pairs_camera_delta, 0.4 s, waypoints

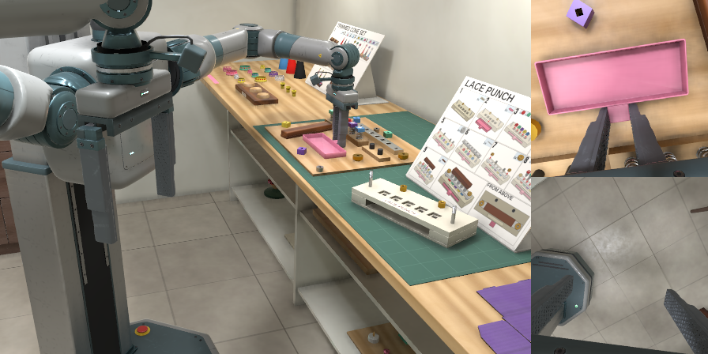R -162 39 705, 0 92 39, -35 36 -86, 128. L 225 -108 1692, 0 92 39, -29 -37 88, 27. Base. Camera 1382, 0 -92 -39

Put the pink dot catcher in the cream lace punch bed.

R: position x=+0 y=+0 z=+0 | L: position x=+0 y=-24 z=-15 rotation rx=+0.0 ry=-1.0 rz=-0.3 grip=-27 | base forward=+0 left=+0 turn_left=+0.0
